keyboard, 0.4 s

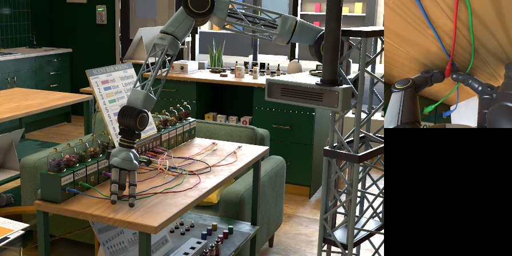R -254 683 1937, -22 97 -13, 30 -7 -95, 12, tips 0 -18 158, 30 124 157, 0 17 160, -30 125 157. Base. Camera 1569, 0 22 98, 100 -2 0

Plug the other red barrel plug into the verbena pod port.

> d16 f1 w7 x1 thumb 0 1 0 middle 0 -1 0
